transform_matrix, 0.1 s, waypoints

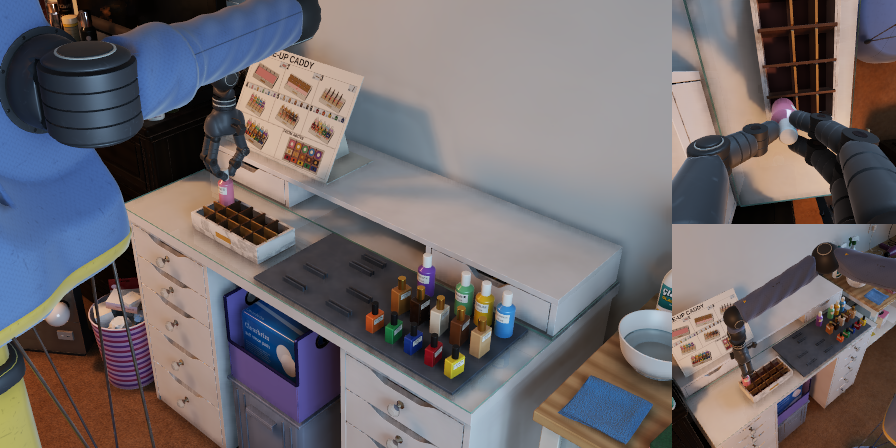R 803 182 152, -6 2 -100, -94 33 6, 8, tips 0 -16 176, 15 15 178, -15 15 178. Base. Camera -639 -1132 1136, 71 48 -51, 55 -83 -1
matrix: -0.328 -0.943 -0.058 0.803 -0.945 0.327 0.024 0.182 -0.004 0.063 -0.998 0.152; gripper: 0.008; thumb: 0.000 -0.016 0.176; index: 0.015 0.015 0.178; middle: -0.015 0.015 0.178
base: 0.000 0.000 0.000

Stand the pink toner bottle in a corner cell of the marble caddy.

matrix: -0.320 -0.946 -0.054 0.803 -0.947 0.319 0.023 0.182 -0.004 0.058 -0.998 0.123; gripper: 0.000; thumb: 0.000 -0.006 0.172; index: 0.015 0.008 0.174; middle: -0.015 0.006 0.175
